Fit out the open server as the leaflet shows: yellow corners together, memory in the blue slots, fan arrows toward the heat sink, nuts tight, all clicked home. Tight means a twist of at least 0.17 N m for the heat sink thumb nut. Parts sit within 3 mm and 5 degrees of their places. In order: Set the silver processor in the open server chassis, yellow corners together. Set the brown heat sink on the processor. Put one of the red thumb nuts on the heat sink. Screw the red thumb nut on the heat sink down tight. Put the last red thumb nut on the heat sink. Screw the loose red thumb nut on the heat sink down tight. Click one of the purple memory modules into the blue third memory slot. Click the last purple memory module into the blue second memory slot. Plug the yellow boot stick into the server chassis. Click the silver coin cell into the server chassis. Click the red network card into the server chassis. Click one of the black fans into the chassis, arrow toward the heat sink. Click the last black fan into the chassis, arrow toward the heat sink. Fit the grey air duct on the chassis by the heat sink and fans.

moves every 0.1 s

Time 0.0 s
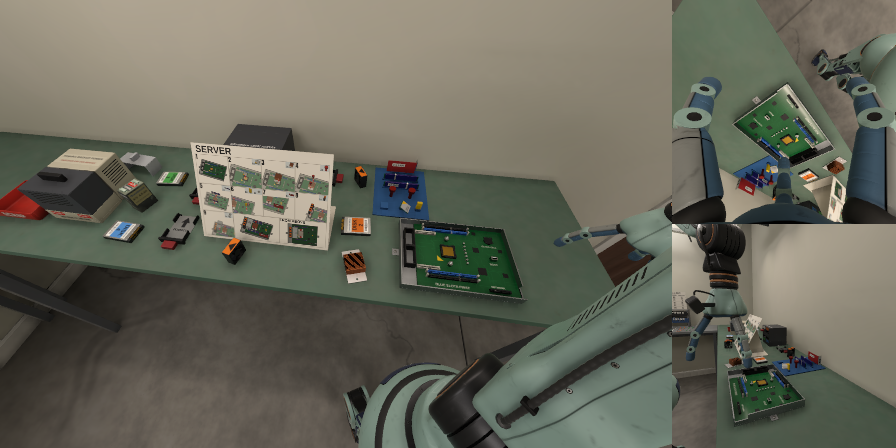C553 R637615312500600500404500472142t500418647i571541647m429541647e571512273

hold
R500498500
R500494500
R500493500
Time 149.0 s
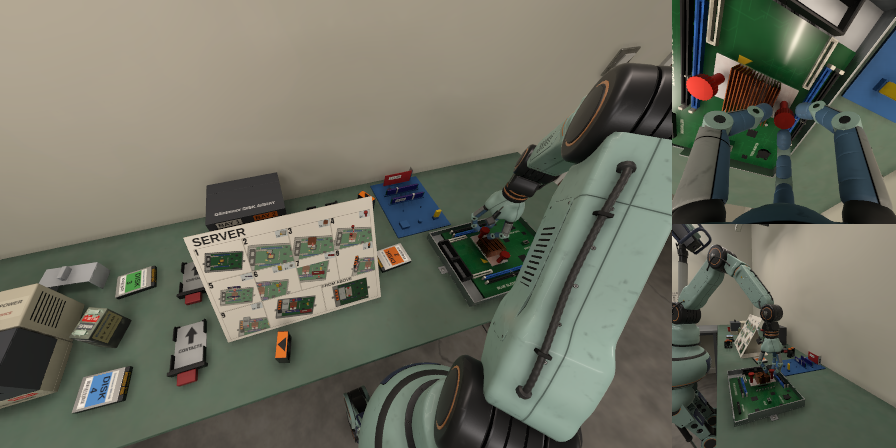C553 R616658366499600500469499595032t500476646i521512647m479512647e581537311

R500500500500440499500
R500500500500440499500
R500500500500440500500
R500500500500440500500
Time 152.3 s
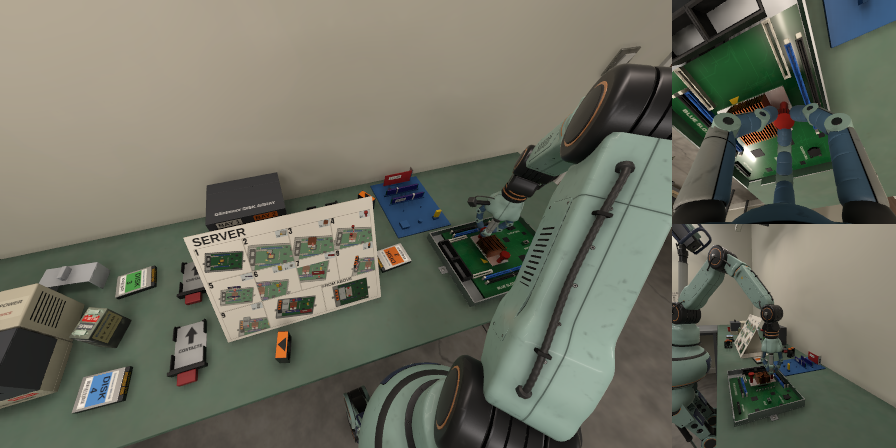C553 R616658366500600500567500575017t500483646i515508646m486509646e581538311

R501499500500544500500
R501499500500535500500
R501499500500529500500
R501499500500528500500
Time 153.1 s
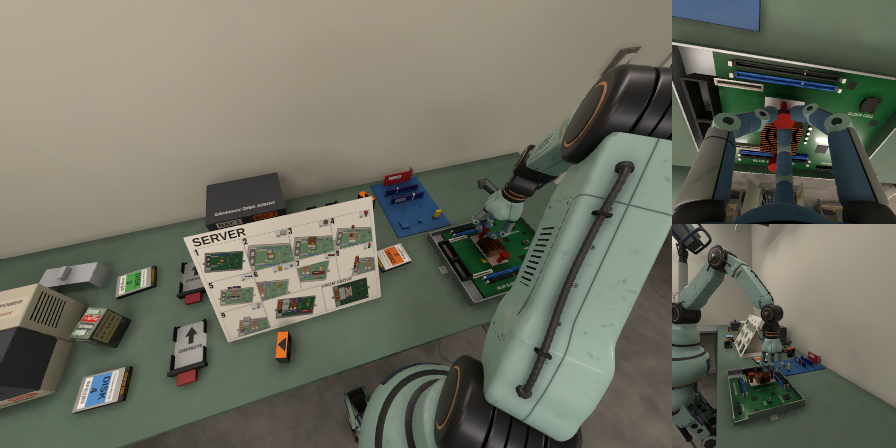C553 R616658366500600500599500486017t500483646i515508646m485509646e581538311

R500499500501528500500
R500499500500528500500
R501499500500528500500t500522488i472486481m526482481
R501499500500528500500t500517491i478490486m520485486
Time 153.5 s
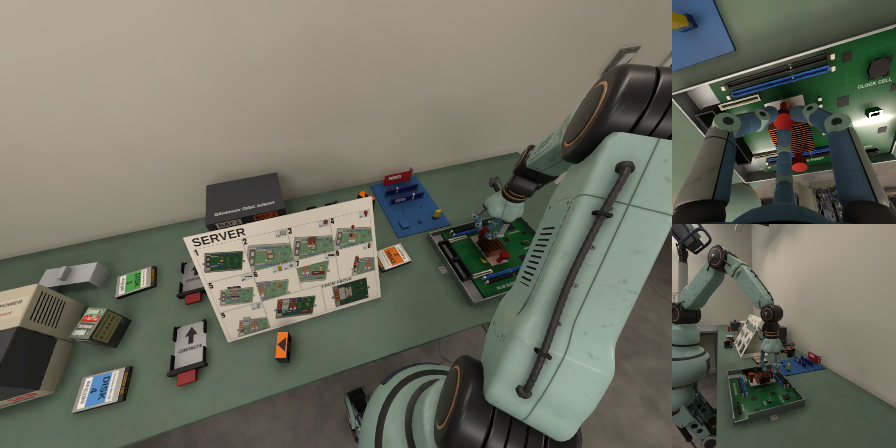C553 R616658366500600500585501447017t500483646i515508646m485509646e581538311

R500499500500528500500t500518490i476489485m522484485
R500499500500528500500t500521489i474487482m525483483
R500499500500527500500t500523487i471486479m527481479
R500499500500528500500t500524486i470485478m528480478
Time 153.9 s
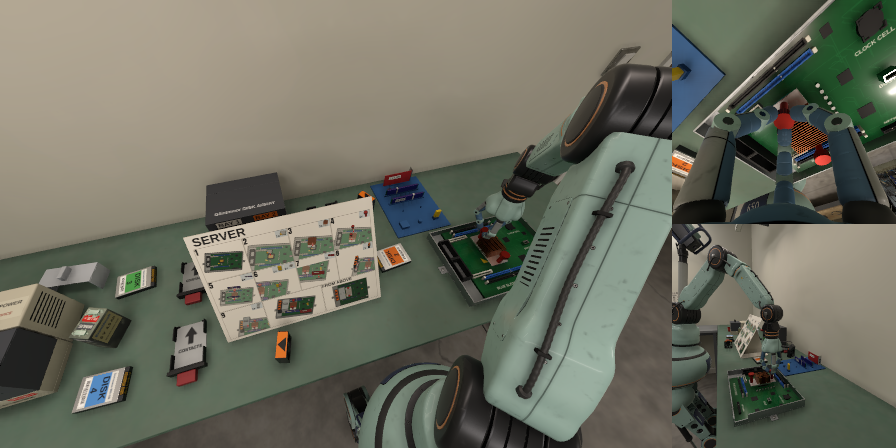C553 R616658366500600500556500417018t500483646i515508646m486509646e581538311

R500499500500528500500i469486477
R500499500500527500500
R500499500500520500500
R500499500500514500500
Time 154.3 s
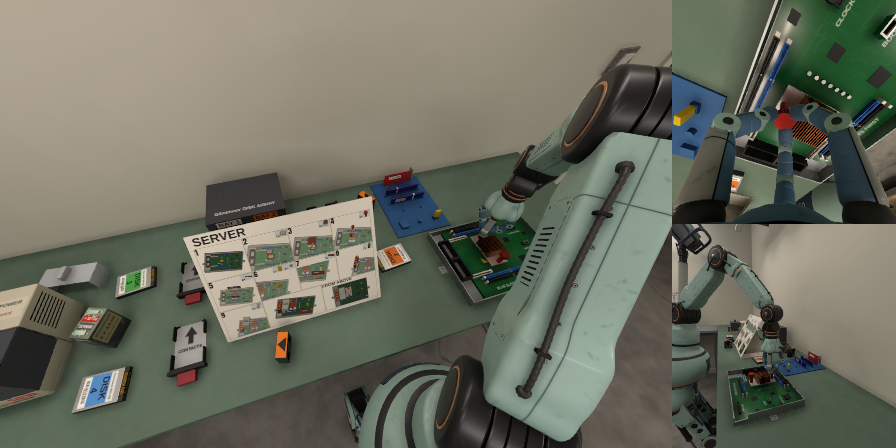C553 R616658366499600500523500403018t500483646i516507646m486510646e581538311

R501499500500511500500
R501499500500510500500i468488477m526477478
R500499500500510500500
R500499500500510500500
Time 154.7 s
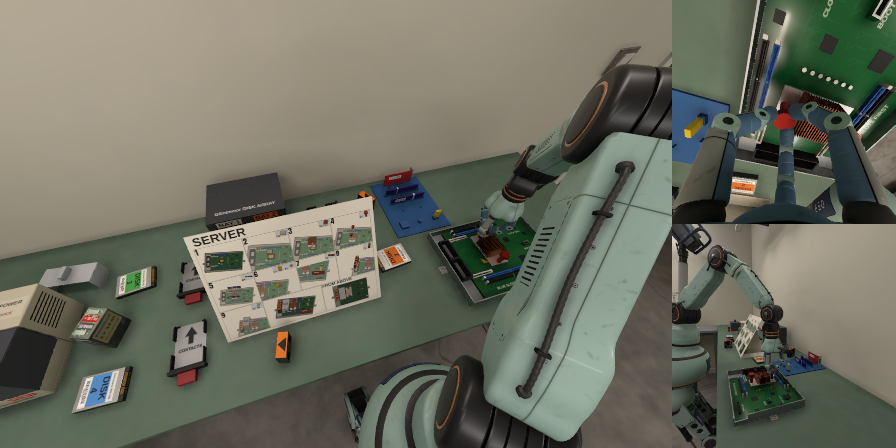C553 R616658366499600500508500400018t500483646i516505646m487512646e581538311

R500499500500509499500i467490478m525475478
R500499500500509499500
R500499500500510500500i466492478m523473478
R500499500500510500500
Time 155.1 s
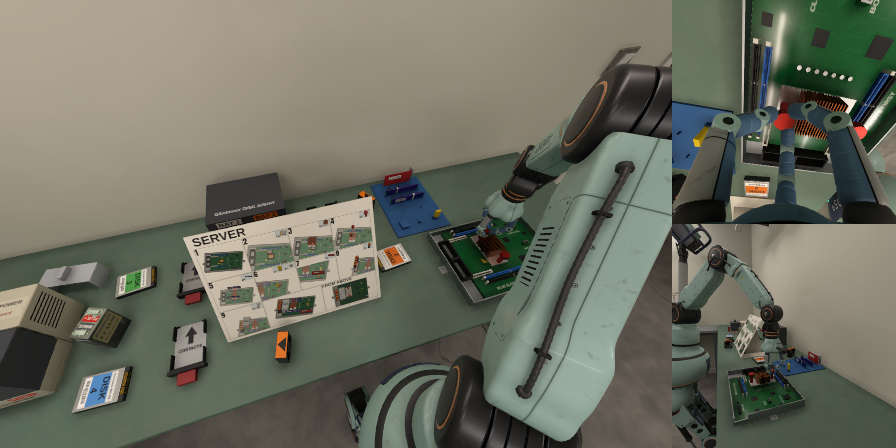C553 R616658366500600500495500400018t500484646i516504646m488513646e581538311

R500499500500510500500i466493477m523471477
R500499500500510500500
R500500500500498500500t501524486i465494477m522471477
hold
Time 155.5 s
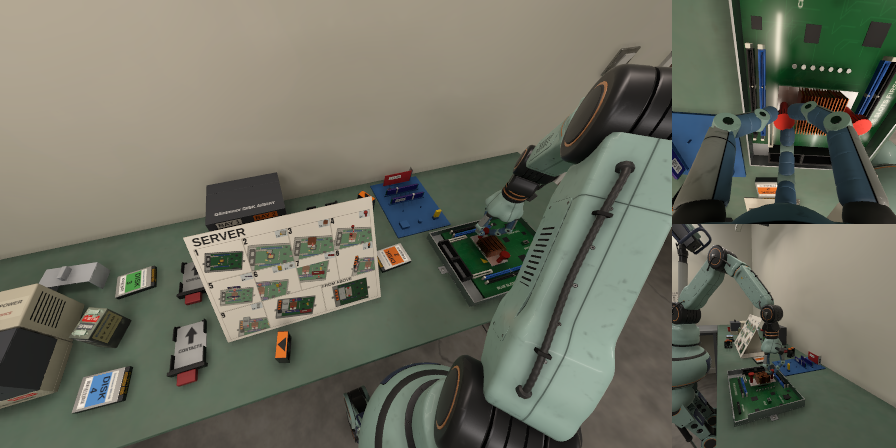C553 R616658366500600500485500401017t500484646i516504646m487512646e581538311

Rt501524486i466495478m522470477
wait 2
Rt501519490i473493483m521477482
Rt500507497i490498496m507492496
Rt500499500i501501500m499500500
Rt500497500i502502500m497501500
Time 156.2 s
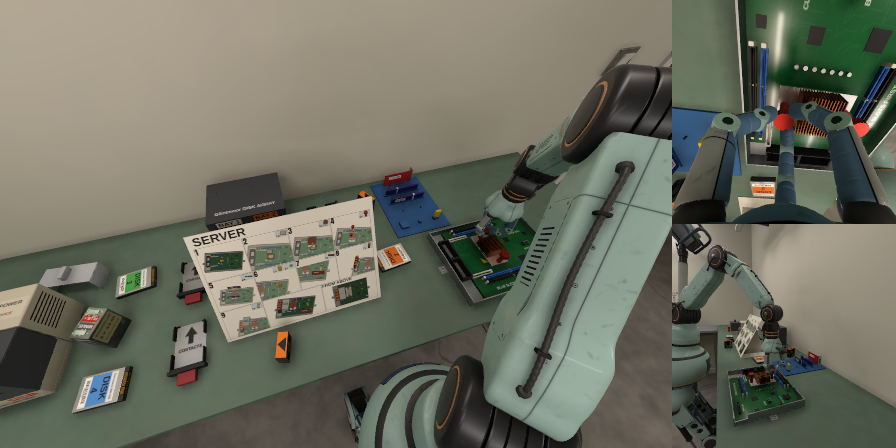C553 R616658366500600500490500400020t500483646i517505646m486513647e581538311

Rt500495500i503503500m495501500
Rt500490500i507507500m490502500
Ri508508500
Rt500495500i505506500m494501500
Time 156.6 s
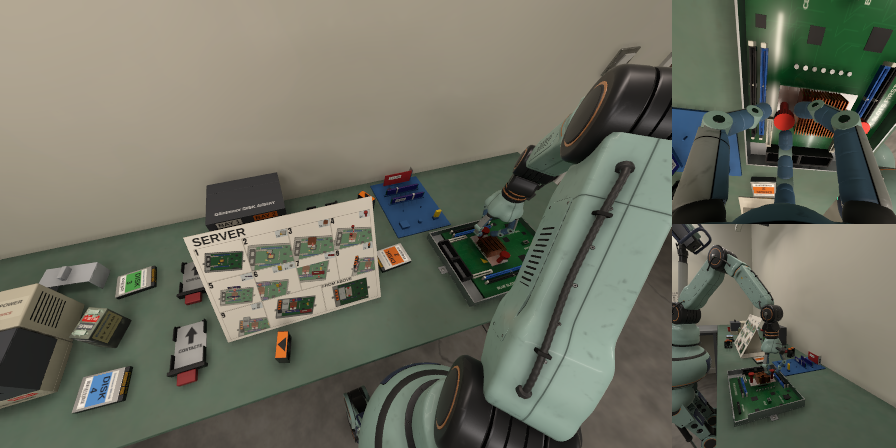C553 R616658366500600500490500401036t500473646i523511646m478515647e581538311

hold
Rm499499500
Rm500499500
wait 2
R500499500
R500497500
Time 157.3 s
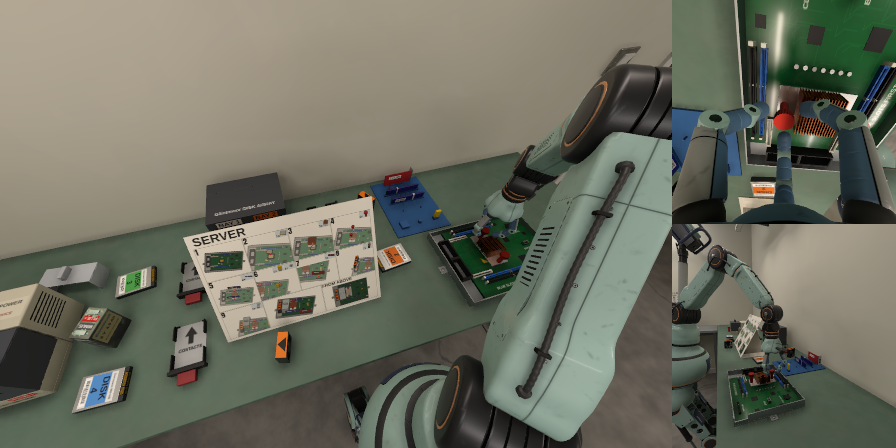C553 R616658366500600500490500401040t500472646i525514646m476514646e581538311

R500487500
R498475501500499500500
R493471506500490500500
R488474513500479500500
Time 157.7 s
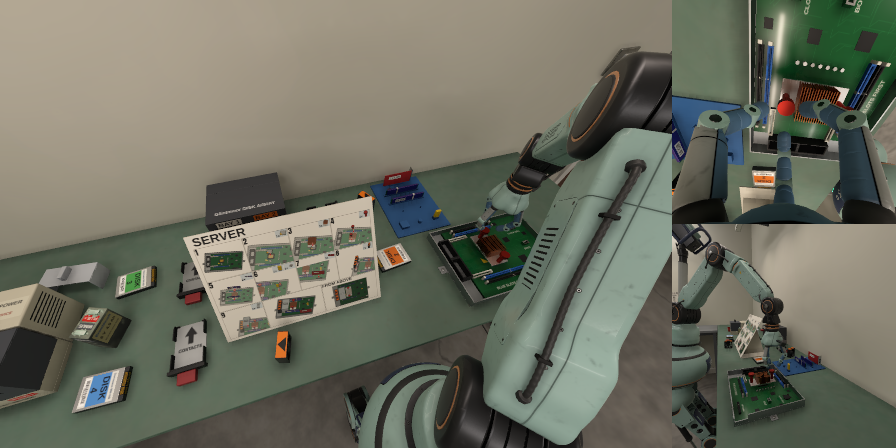C553 R615649367500600501496501400040t500472646i525514646m476514646e578534309

R484484518499469500500
R481494521499463500500
R479501522500460500500
R479502522500459500500
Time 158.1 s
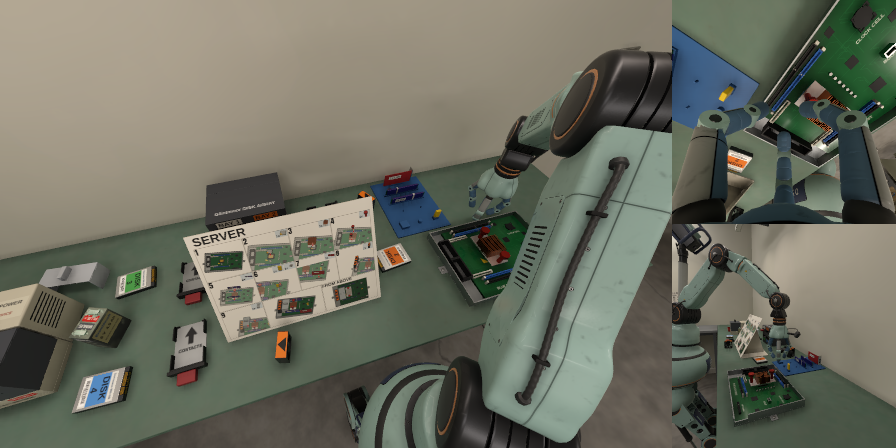C553 R607645376500600500547500411040t500472646i525514646m476514646e574535311

R479502522500459500500
R479502523500459500500
R478502523500459500500
R478503523500459501500
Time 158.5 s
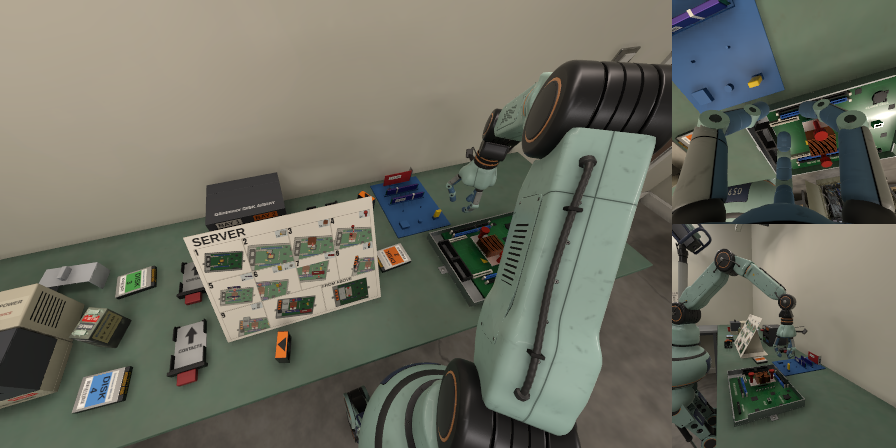C553 R599646384501600499585499448040t500472646i525514646m476514646e570538316

R478503523500459501500
R479502523500460500500
R478502523500459500500
R478503522500459500500
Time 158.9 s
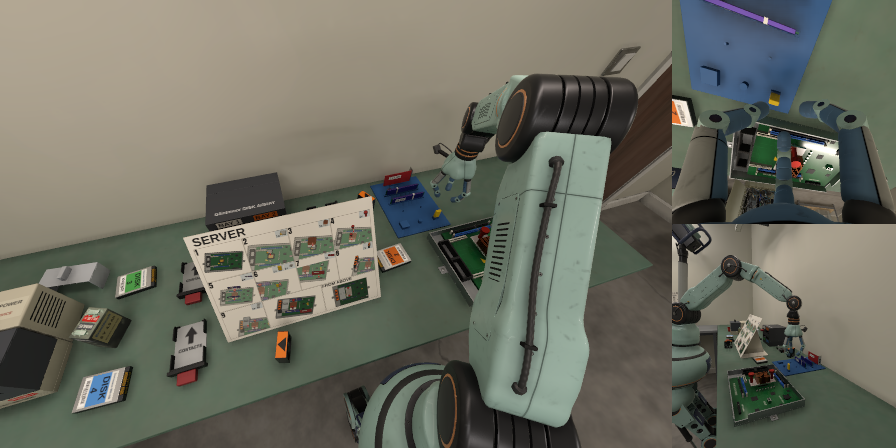C553 R588647395500600499599500514040t500472646i525514646m476514646e566544322

R479502522500459500500
R479502523500459500500
R478502524500459500500
R478503523500459501500
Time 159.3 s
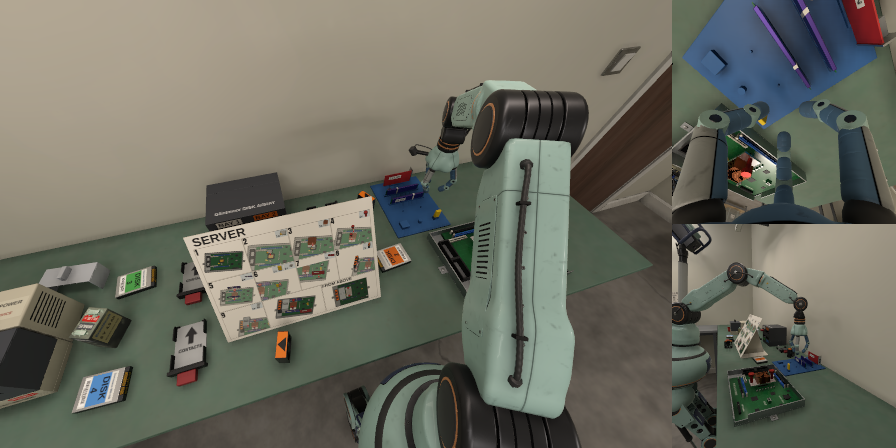C553 R578648405501600499572500569040t500472646i525514646m476514646e562551327

R479503522500459501500
R479502522500459500500
R479502522500459500500
R479504522500459500500
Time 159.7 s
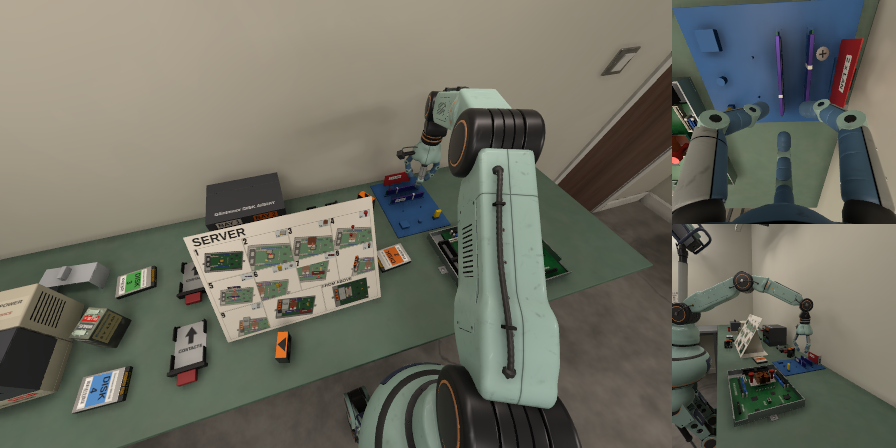C553 R569649415501600499519500598040t500472646i525514646m476514646e559560333

R482508520500462500500
R484513516500466500500
R489520511500479500500
R495523506
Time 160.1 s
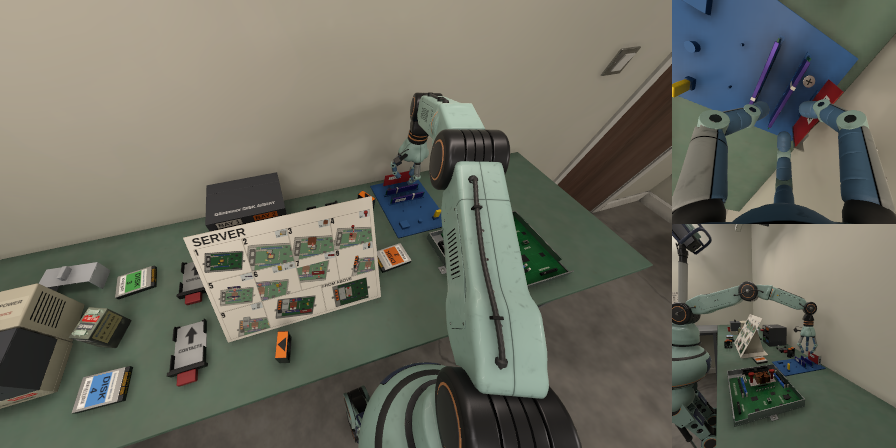C553 R562654422501600499473501596040t500472646i525514646m476514646e556571338

R498516503
hold
hold
hold
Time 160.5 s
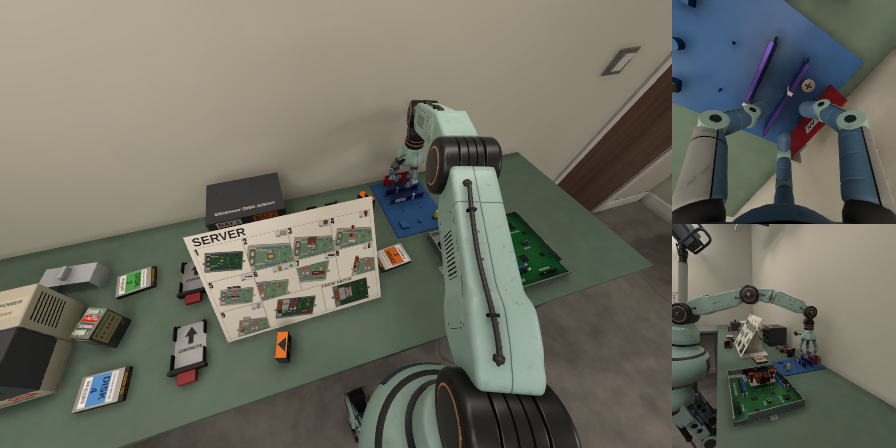C553 R562658422501600500472501596040t500472646i525514646m476514646e556574339

R499502500501500501500t500504500i497498500m504498500
R499505499501499501500
R499507499500499501500t500504500i497498500m504498500
R499508500t500500501i500500501m501499500
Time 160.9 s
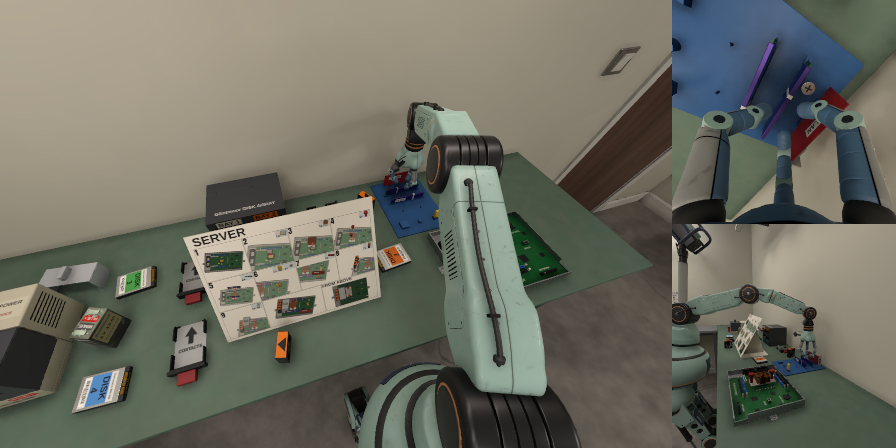C553 R561660422500600500471500596033t500476646i522513646m479512647e556574339

R500510500t500506498i492496497m508495497
R501511499t500501500i498499500m501499500
R501511499t500507498i492495497m508495497
R500510499t500498501i502501501m497502501
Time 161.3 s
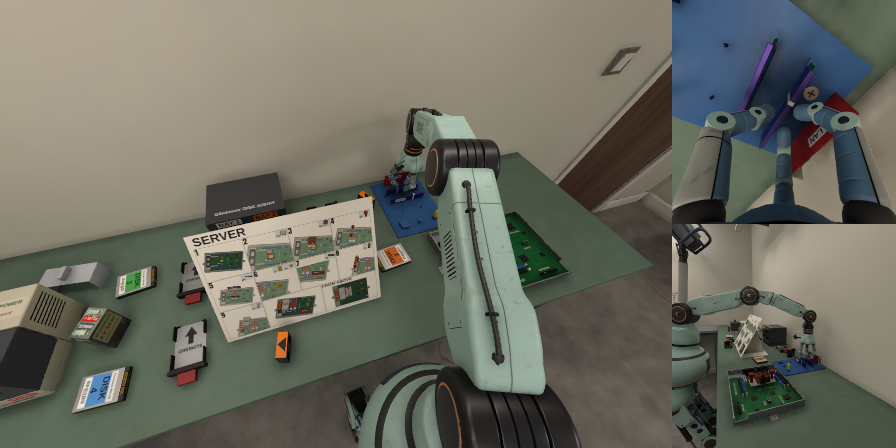C553 R561665422499600500471500596024t500479646i518510645m483510645e556576339

R500506500i502501501m497502501
R500502500
hold
hold
Rt500505500i497498500m503498500
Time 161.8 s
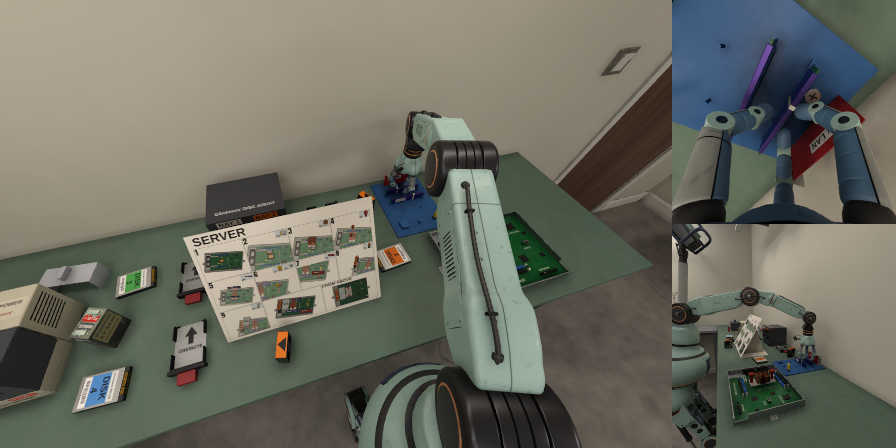C553 R561666422499600500471500596029t500477647i520511646m481511646e556576339

hold
Rt500505500i496498500m504498500
Rt500505500i496498500m504498500
Rt500505500m504498500
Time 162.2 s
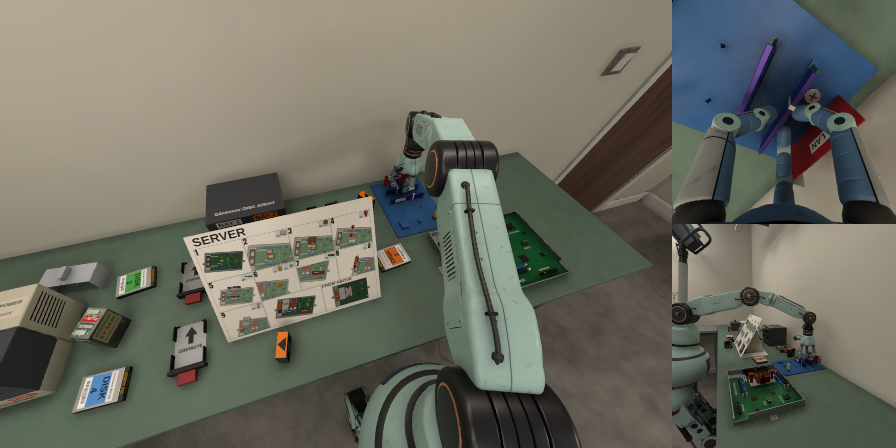C553 R561666422499600500471500596019t500483647i516509646m484509646e556576339

Rt500505500i496498500m504498500
Rt500505500i496498500m504498500
Rt500505500m504498500
Rt500500499i496497500m504497500
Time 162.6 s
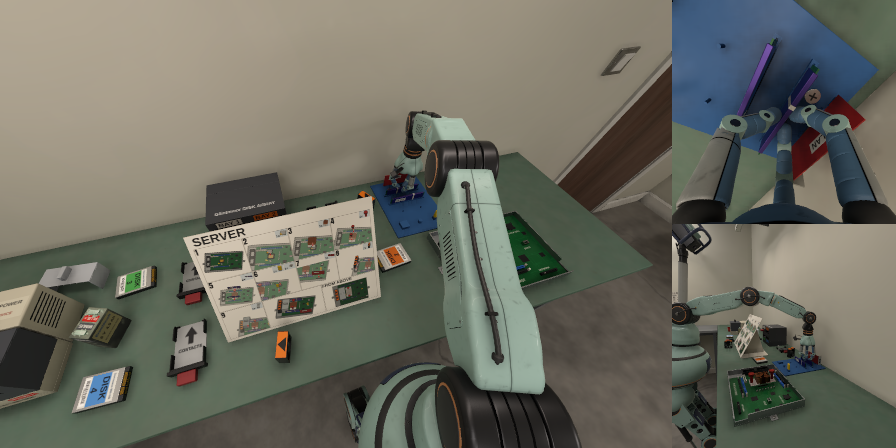C553 R561666422500600500471500596011t500488647i512508647m488508647e556576339

Rt500499500i496497500m505496500
Rt500499499i495497499m500499499
Ri495497499
Ri495496499
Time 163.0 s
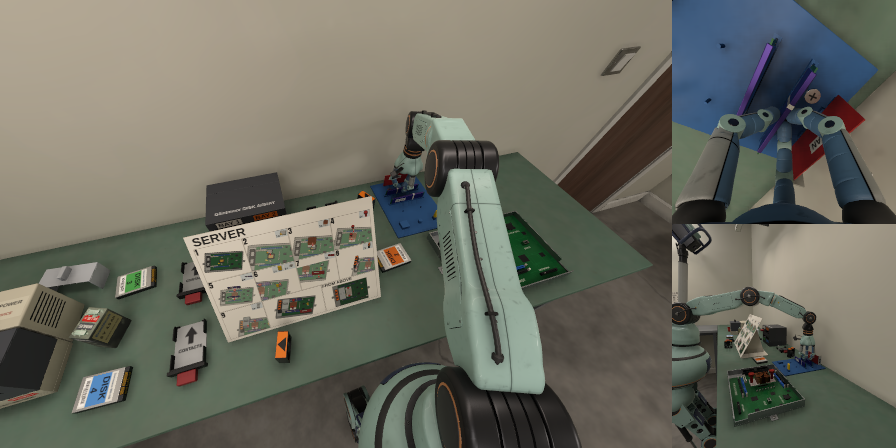C553 R561666422499600500471500596008t500486647i509506647m490507647e556576339

hold
Ri499498499m500499500
Rt500516492i481488486m518489488
Rt500530480i467479467m534480470
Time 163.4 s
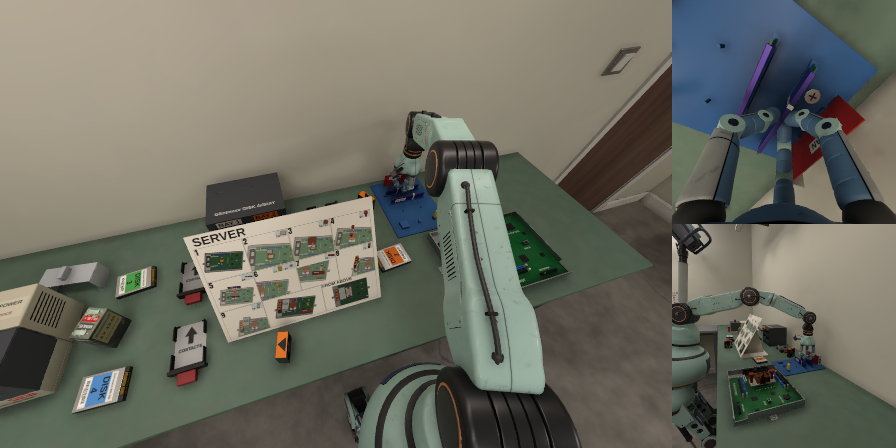C553 R561666422499600500471500596002t500488646i504505646m493505644e556576339

Rt500537470i461475451m539477455
hold
Rm537477457
Rt500534472
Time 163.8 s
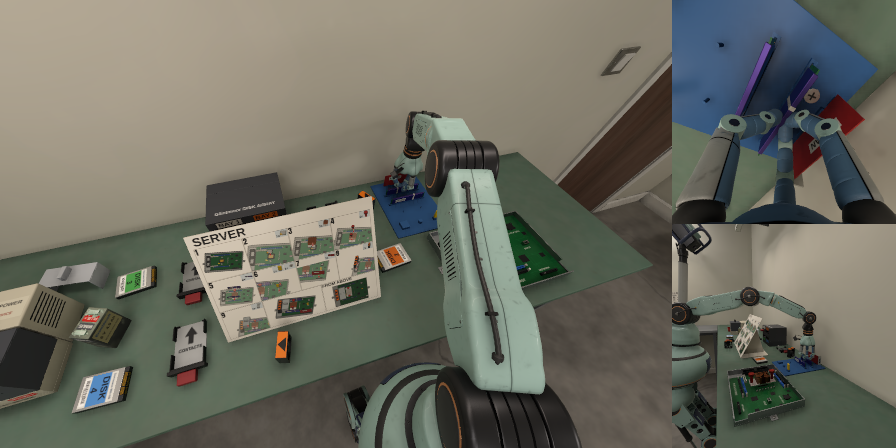C553 R561666422499600500471500596000t500490645i504505645m494505644e556576339

Ri462475453
hold
R500499500
R500493500
R500485500
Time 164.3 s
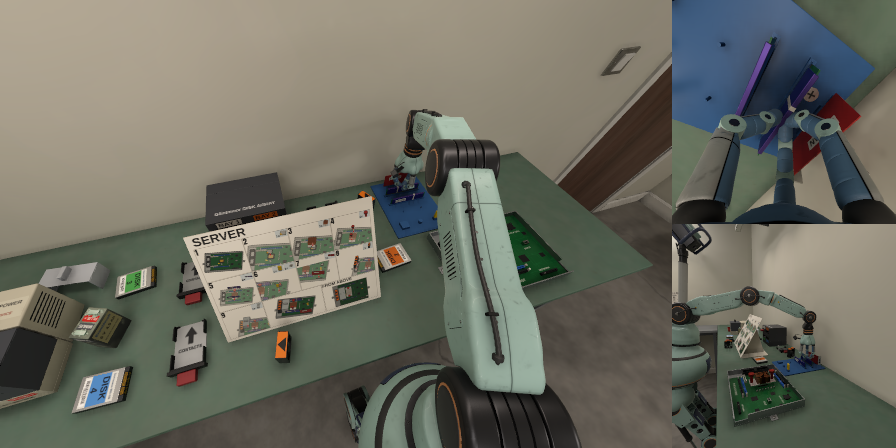C553 R561664422499600500471500596000t500490645i504505645m494505644e556576339

R502473498
R505466495500503500500
R510472490500517500500
R516485485500532500500
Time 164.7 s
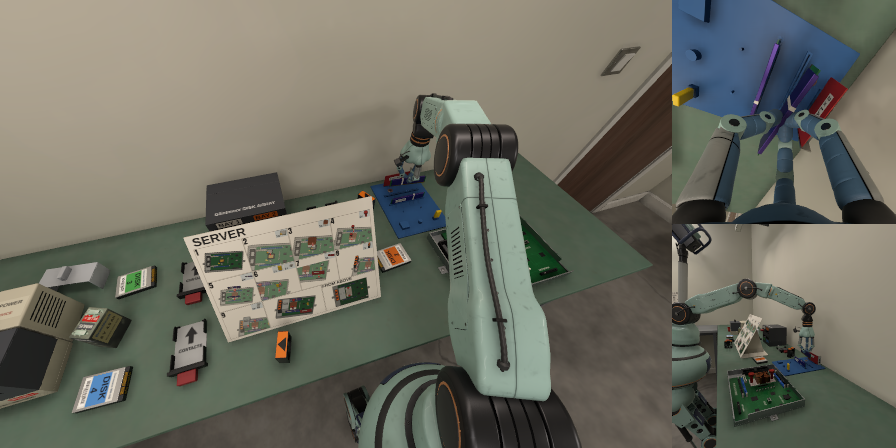C553 R564653419500600501488499599000t500490645i504505645m494505644e557567336

R521493481500539500500
R522495479500540500500
R523496478500541500500
R523496478500541500500
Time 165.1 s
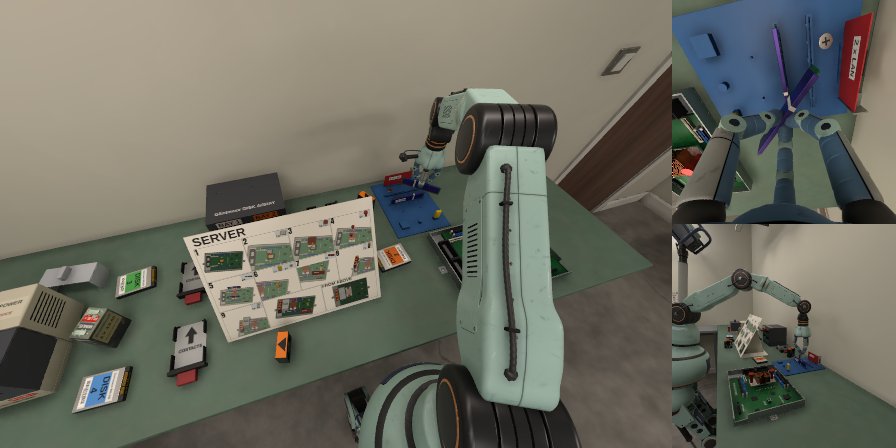C553 R574651410500600501547499588000t500490645i504505645m494505644e561556331

R523496479500540500500
R523496479499539500500
R523496478499540500500
R523496479500540499500
